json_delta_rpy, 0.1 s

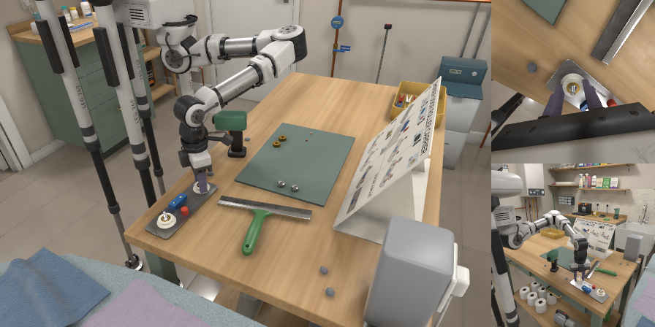R 481 -280 33, 0 0 -100, 78 -62 0, 36. Base. Camera 964 -861 628, -41 70 -58, 88 48 -3

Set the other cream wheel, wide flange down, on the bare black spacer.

{"arm": {"position": {"x": 0.1, "y": -0.2, "z": 1.0}, "grip": 0.42}}
